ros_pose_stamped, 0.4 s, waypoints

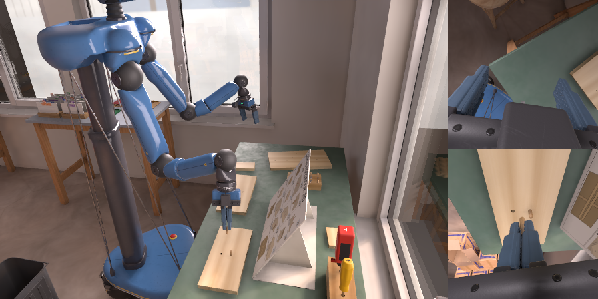R 394 -551 906, -6 -38 -92, 99 -14 -1, 6. L 592 261 952, 21 2 -98, 54 -84 10, 94. Base. Camera 363 -1434 1648, 4 89 -46, 100 -7 -6
right_pose: {position: {x: 0.3938, y: -0.5513, z: 0.9059}, orientation: {x: 0.739, y: 0.645, z: -0.151, w: 0.126}}
right_gripper: {position: 0.0062}
left_pose: {position: {x: 0.5915, y: 0.2606, z: 0.9523}, orientation: {x: 0.953, y: 0.285, z: 0.102, w: 0.021}}
left_gripper: {position: 0.0940}
base: {forward: 0.0000, left: 0.0000, turn_left: 0.000}

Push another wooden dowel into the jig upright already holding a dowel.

right_pose: {position: {x: 0.3674, y: -0.5834, z: 0.8719}, orientation: {x: 0.776, y: 0.599, z: -0.158, w: 0.119}}
right_gripper: {position: 0.0002}
left_pose: {position: {x: 0.5913, y: 0.2603, z: 0.9515}, orientation: {x: 0.953, y: 0.285, z: 0.102, w: 0.021}}
